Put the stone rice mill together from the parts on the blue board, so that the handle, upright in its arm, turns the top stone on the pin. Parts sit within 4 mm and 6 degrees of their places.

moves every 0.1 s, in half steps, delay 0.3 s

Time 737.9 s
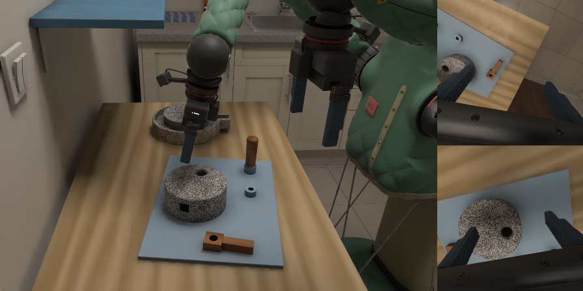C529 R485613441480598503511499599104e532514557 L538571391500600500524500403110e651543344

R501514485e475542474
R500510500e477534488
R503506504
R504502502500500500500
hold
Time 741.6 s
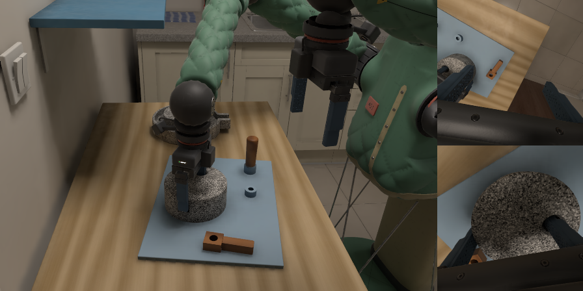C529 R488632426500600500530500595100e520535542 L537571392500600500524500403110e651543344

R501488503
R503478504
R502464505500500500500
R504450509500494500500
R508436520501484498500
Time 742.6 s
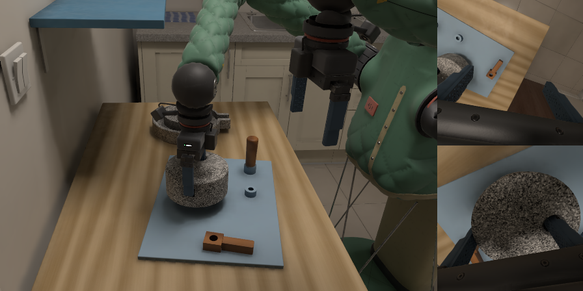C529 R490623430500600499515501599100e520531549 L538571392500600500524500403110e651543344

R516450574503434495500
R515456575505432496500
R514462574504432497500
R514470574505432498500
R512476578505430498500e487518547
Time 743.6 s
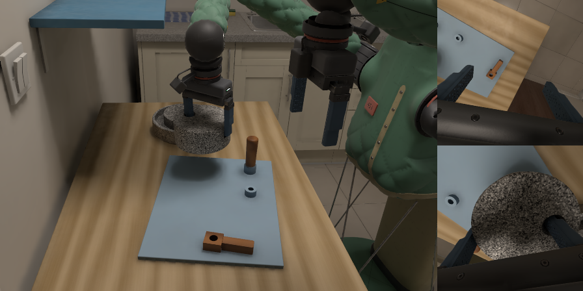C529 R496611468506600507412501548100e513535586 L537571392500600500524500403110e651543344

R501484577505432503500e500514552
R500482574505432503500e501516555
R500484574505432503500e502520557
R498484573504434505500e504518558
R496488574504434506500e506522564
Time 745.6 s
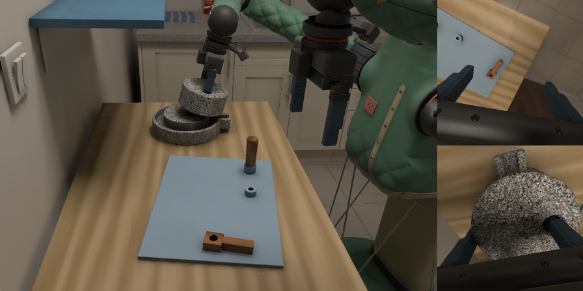C529 R491614532476597499510501400100e525561657 L537571392500600500524500403110e652544343

hold
hold
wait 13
R489484499
R474484498
R463484497496502500500
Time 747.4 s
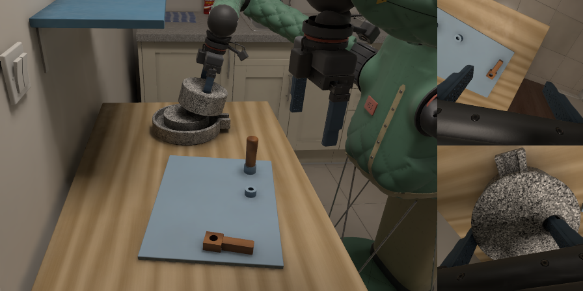C529 R491614532476597499509502400100e525561657 L537571392500600500524500403110e651544343

R461484498e492500489
R470484498
R480484499497500501500
R492490498496500494500
R496494500497500487500
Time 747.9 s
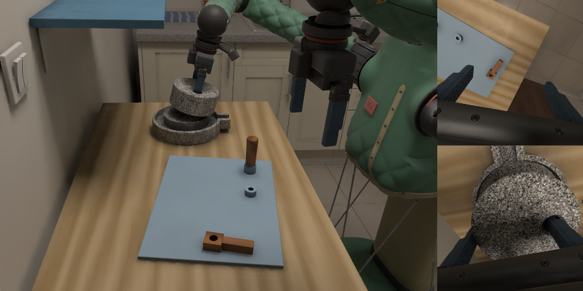C529 R483614532477597499509501400100e524561656 L537571392500600500524500403110e651544343

R497498501498500481500
R496498500498500481500
R496496500498502481500
R496496500498502481500
R497496501497500487500
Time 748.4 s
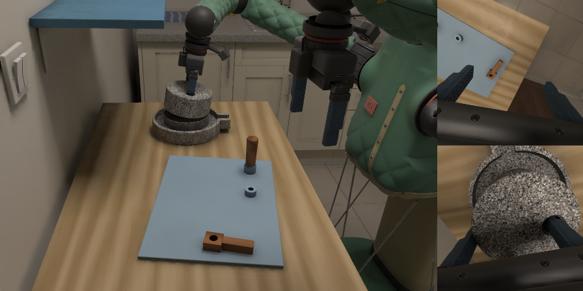C529 R480616531487599500509501400100e521563653 L537571392500600500524500403110e652544343

R499496502
R501496503
R501496503498500499510
R502498501500500500504
hold
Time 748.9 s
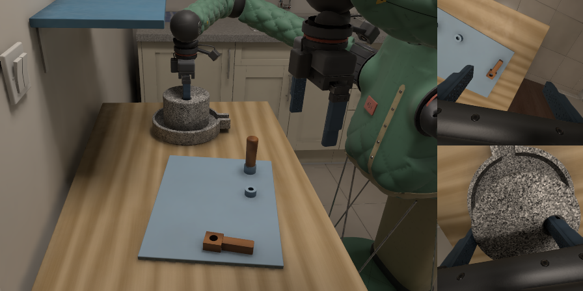C529 R478619531500600500509500400100e519566651 L537571392500600500524500403110e652544343

hold
R499500502
R501488503
R503476504e499490493
R503478504
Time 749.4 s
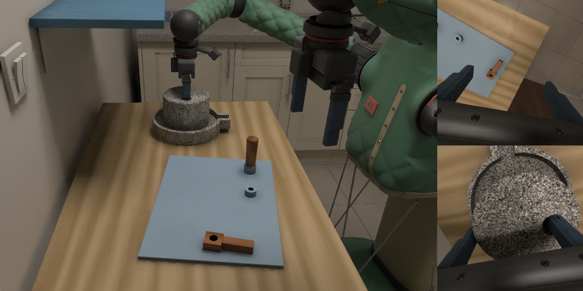C529 R478619531500600500509500400104e519566651 L538571392500600500524500403110e651544343

hold
hold
hold
hold
R502496501496500500500
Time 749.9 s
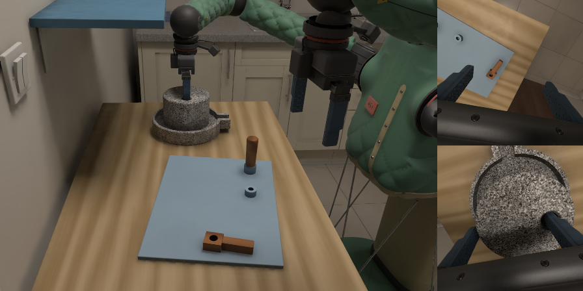C529 R478616531500600500509500400104e519564651 L538571392500600500524500403110e651544343

R502496501494500499500
R501496503491500500500
R501496503487500498500
R501496503485500499500
R501496503485500499500
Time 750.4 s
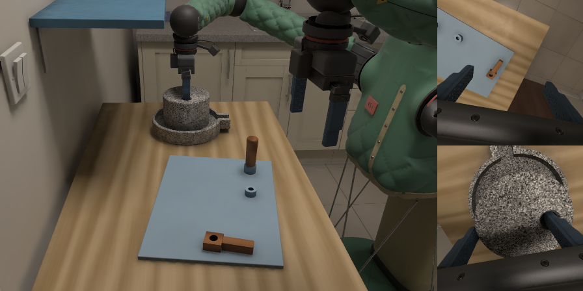C529 R478616531500600498509498400104e520565652 L537571392500600500524500403110e651544343

R501492503483500502500
R500492504480500508504
R498492508480500517500
R497490514483500525500
R496492516485498528500e527508539
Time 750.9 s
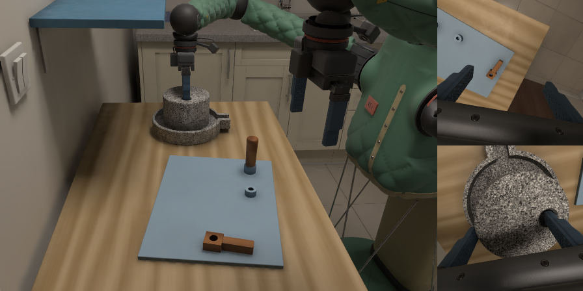C529 R478616531501599485509485401104e522569657 L537571392500600500524500403110e651544343

R495492518487498529500e526510536
R498494513493500519500
hold
hold
hold
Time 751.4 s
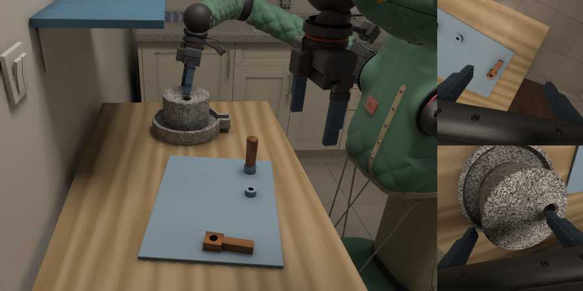C529 R477614534481594471515474405108e529573668 L538571392500600500524500403110e651544343

hold
hold
R516482504
R530464498503502499460
R539446459504504497460
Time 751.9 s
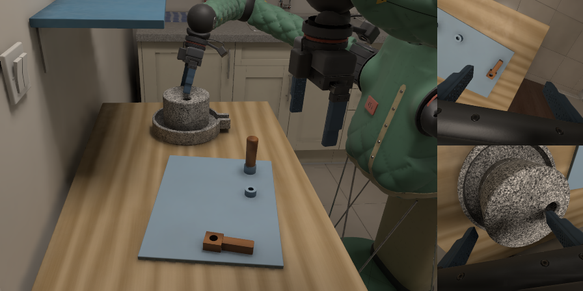C529 R477614534478593470515473405108e530573669 L537571392500600500524500403110e651544343

R540440413507506495460e451440412
R535458383508508493460e437438382
R531476370508510493474e435444368
R526494371507508495500e440458363
R524496371507508495500e445460357
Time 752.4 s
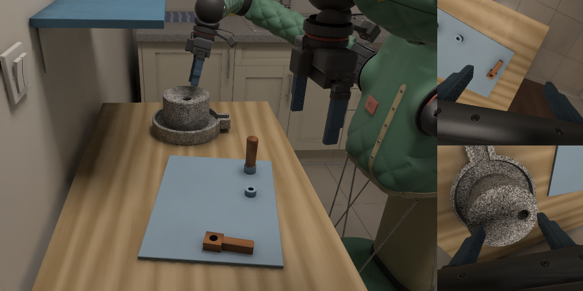C529 R484603523479594475511476403071e526566662 L538570392500600500524500403110e651544343

R523496372505508494500e451470355
R521496371505508494500e458476355
R520498369505508494500e465480349
R518498372505508494500e474486349
R517498374505508494500e482492351
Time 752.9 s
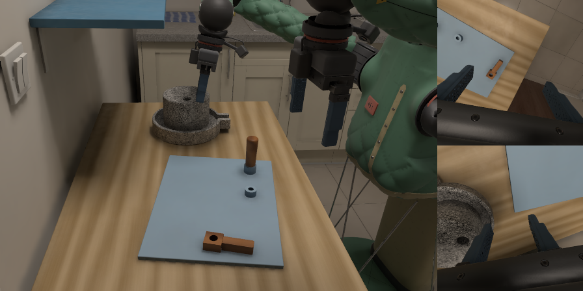C529 R490602488484597483502483401056e512553627 L537571392500600500524500403110e651544343

R517498371505508494500e488496348
R518498370506508492500e495502344
R516502373505506494500e502510348
R516518373505506494500e506520348
R515534375505508494500e510532350
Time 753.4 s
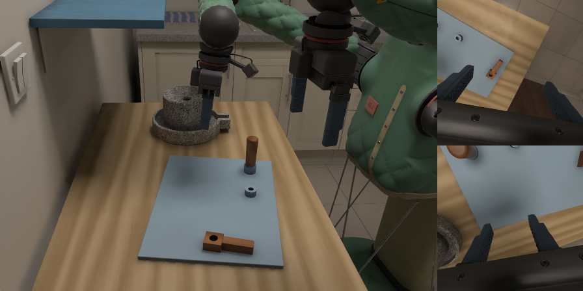C529 R494603453489599490493490401056e507547588 L537571391500600500524500403110e651543344

R514546377505508494500e513546352
R514556381504506493500e519554354
R513564383504506493500
R511562395503506495500
R511564418502504496500
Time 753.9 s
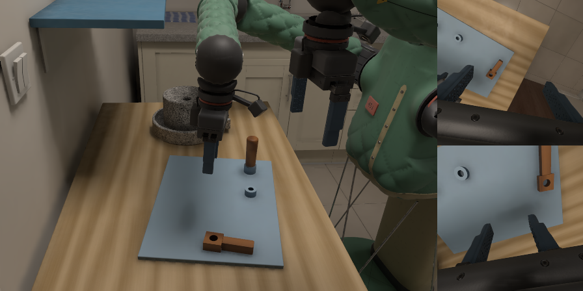C529 R498611418496600497486497401056e509551551 L537571391500600500524500403110e651543344

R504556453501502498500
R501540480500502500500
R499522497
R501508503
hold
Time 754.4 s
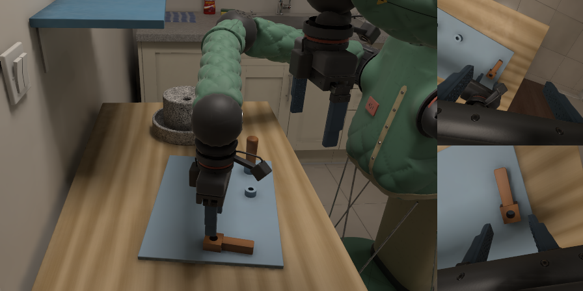C529 R500627396501600500482501402056e515564524 L537571391500600500524500403110e651543344

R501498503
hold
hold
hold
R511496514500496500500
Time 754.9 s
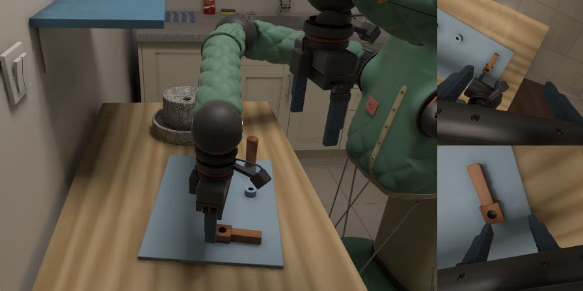C529 R500630396500600500482500402056e514566522 L538571391500600500524500403110e651543344

R519496528500492500500
R530494542499488502500
R537496550500484500500
R534496547500486500500
R523498534500490500500
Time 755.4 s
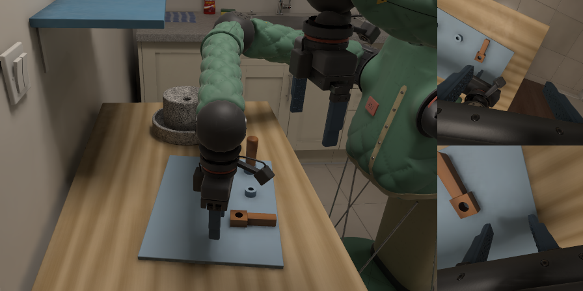C529 R502630400500600500486500401056e513565525 L537571392500600500524500403110e651543344

R512496515
hold
R504496502
Re503506490
hold
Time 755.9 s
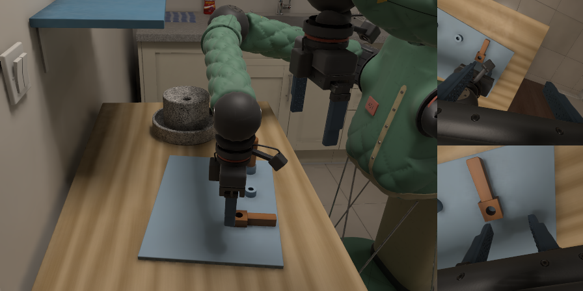C529 R508630408499600500495500400056e510563534 L537571392500600500524500403110e651543344

hold
R511498517
R522498532500498500500
R526496538500496500500
R525496535
